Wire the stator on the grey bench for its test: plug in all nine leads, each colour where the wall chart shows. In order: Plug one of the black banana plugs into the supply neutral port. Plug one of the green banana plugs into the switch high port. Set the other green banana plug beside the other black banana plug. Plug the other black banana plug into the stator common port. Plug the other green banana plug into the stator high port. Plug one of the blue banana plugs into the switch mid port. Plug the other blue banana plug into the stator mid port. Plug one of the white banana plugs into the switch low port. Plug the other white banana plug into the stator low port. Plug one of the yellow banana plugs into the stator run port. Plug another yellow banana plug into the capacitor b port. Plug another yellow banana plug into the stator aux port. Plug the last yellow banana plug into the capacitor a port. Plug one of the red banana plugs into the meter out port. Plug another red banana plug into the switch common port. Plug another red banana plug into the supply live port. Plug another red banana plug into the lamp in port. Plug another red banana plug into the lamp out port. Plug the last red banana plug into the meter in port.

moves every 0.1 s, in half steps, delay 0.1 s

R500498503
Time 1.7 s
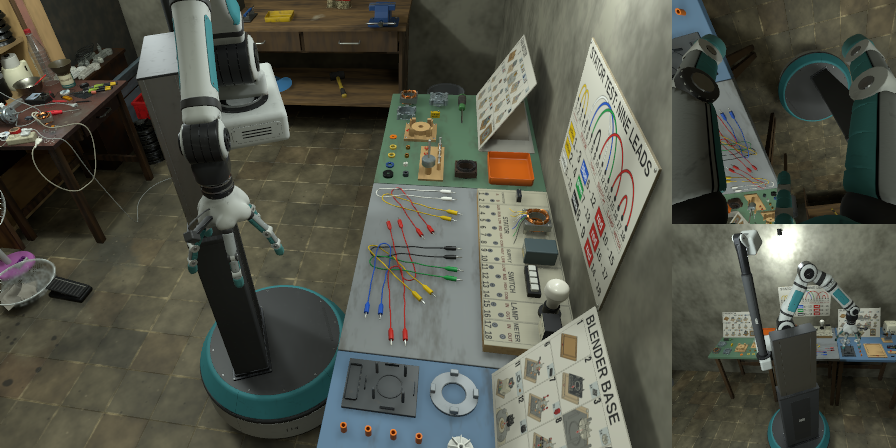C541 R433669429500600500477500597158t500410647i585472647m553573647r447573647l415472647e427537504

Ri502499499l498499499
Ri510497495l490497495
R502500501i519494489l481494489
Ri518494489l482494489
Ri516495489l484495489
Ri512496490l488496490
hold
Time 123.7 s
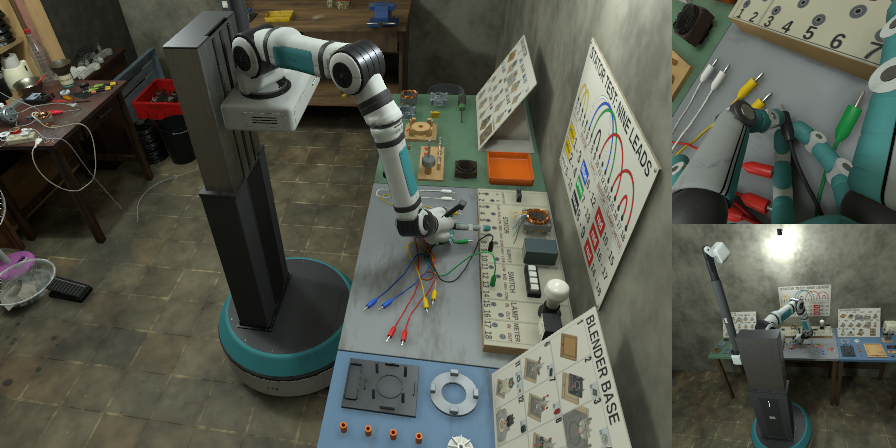C541 R561748525551562559464578449009t500488644i611464631m509511645r492507643l389464631e498616516

Rt500515491i494502505m490489492r507493495l506502505
Rt500514491i494502505m491489492l506502505
Rt500512493i494502504m492491494r506495496l506502505
Rt500510494i494502504m493493495r505497497l506502504
Rt500508495i494502504m494494496r504498498
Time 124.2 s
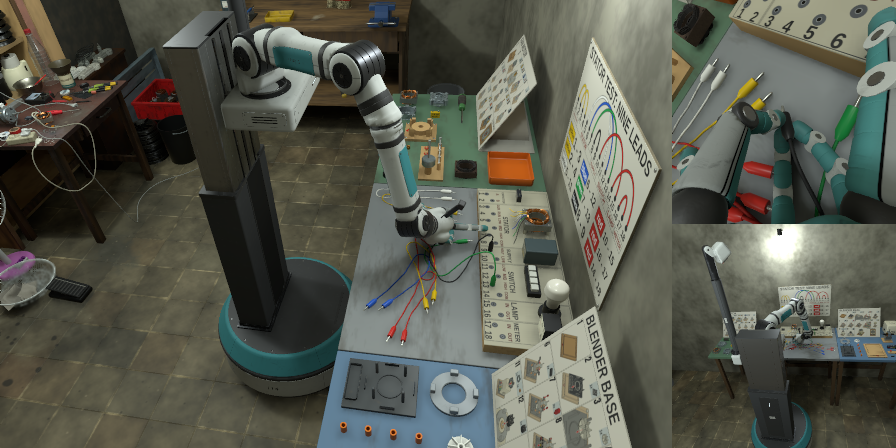C541 R561748525551562559465578449008t500489645i601467639m509511645r493507643l398467638e498616516

Rt500507496i493502504r503499498
Rt500506497i493502504m495495497r503499499l504502503
Rt500506497m495496497r502500499l506502503
Rt500505497i496501502
Rt500505498i496501502m496497498r502501500l502501501
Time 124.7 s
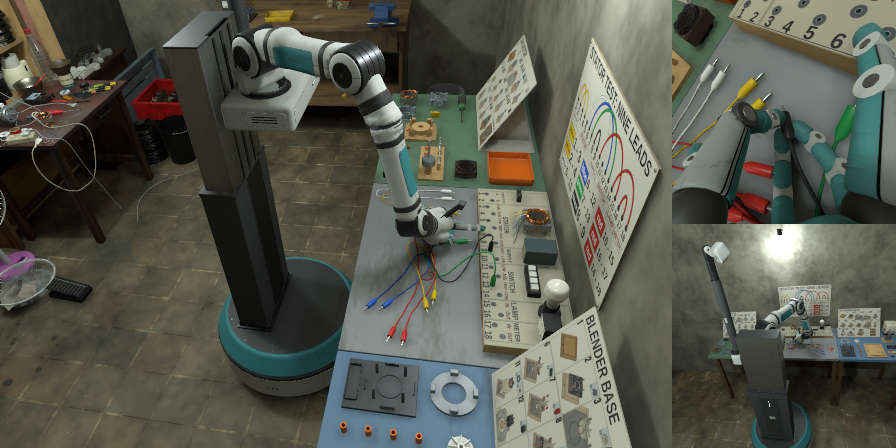C541 R561748525551562559465578449009t500488645i593470643m510511646r493507644l405469643e498616516

Rt500504498i497501501m497498498r501502500l503501501
Rt500503499i499500500r501502501
R499494502t500507496i504499498m494495497r503499499l499500499
R503478500t500516490i506498497m490489492r508493494l496499498
R506464495496498499500t500521486i503499499m487484488r511488490l497499499
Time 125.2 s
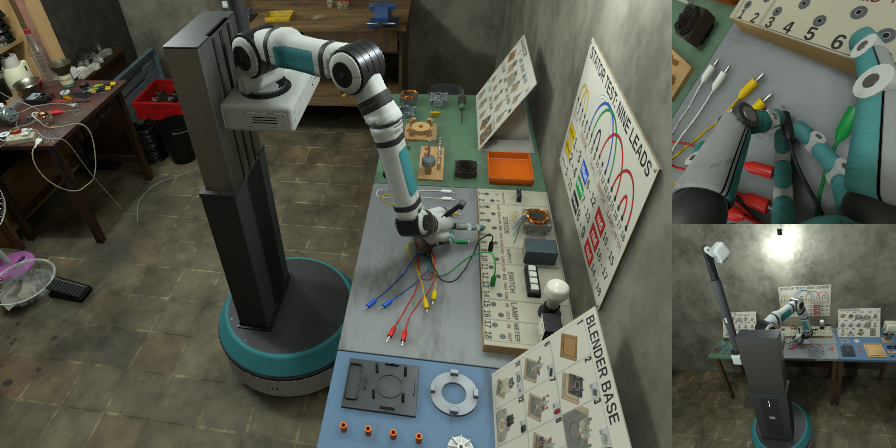C541 R561747525551562560465578449009t500489645i592470644m509512646r492508644l408470644e498616516

R506458495484492498500t500515490i498501501m490487491r508491493l502500501
R506456495468484498500l504501502
R509448495454474504500
R514440495444466507500t500516489i497501501m489485489r509490492l503501501
R515436494440464509500t500519487m487483487r511488490
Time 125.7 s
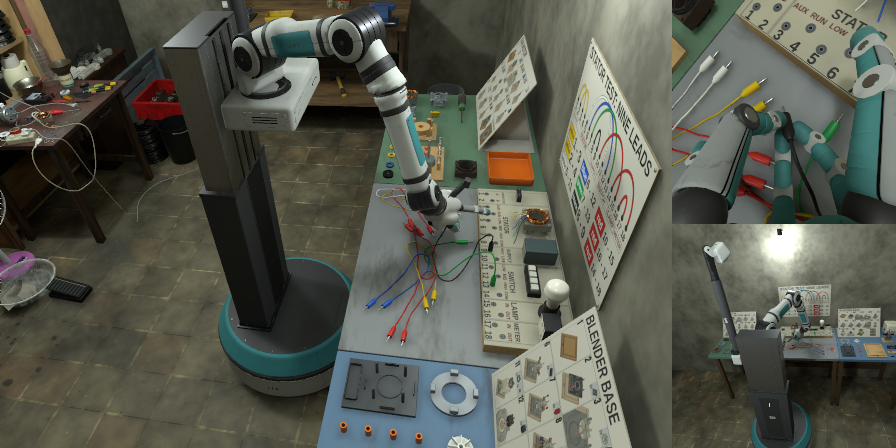C541 R564736523542577547474560425008t500490645i591470644m509512646r493508644l409470644e499600522

R519440489440464509500t500521484m486481485r512486488
R528446481443466509500
R536458473447468507500
R543472468453468509500t500520485
R545486464457466510500
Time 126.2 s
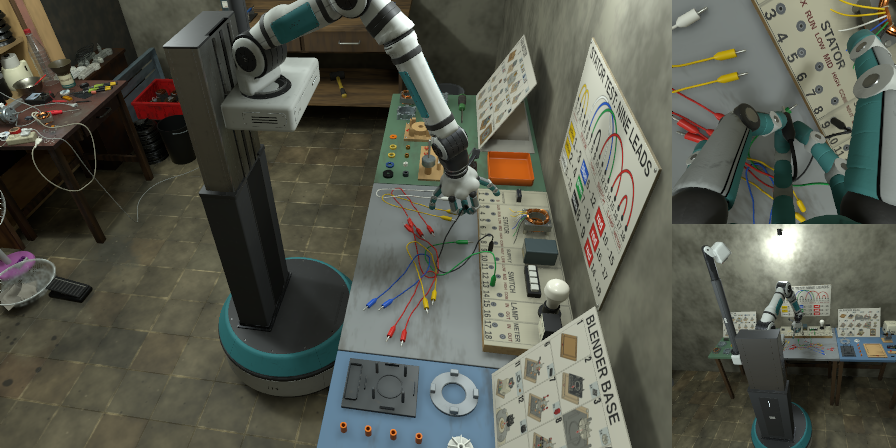C541 R571723516526596512501512401007t500491644i589471645m509512646r493508644l411471645e500581538

R547494463462466513500
R544500466464468517500
R538504471465472519500
R532512479469478517500
R533528480479488511500
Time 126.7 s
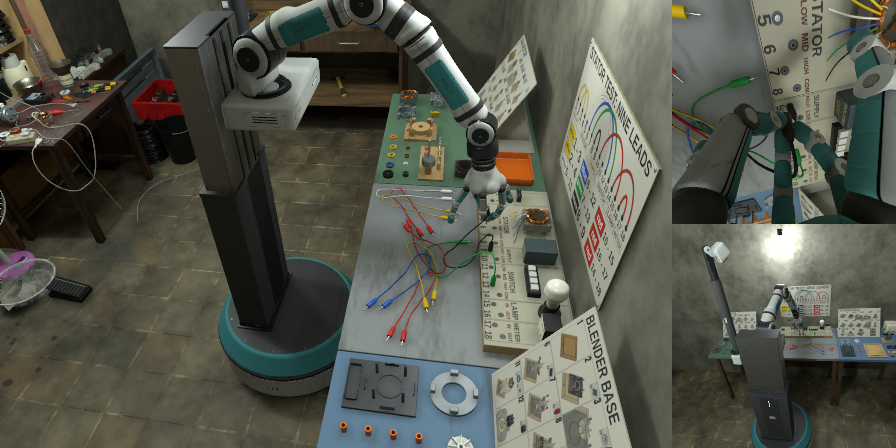C541 R582723507512598485531482407007t500491644i589471645m509512646r493507644l411471645e507588544

R534542483488494506500
R526548492t500518487m488483487r510488490l501500501
R514540501t500515490i499500501m489486490r509491493
R505520504498500499500t500514490m490486490r508491493
Rt500514491m490487491r508492493
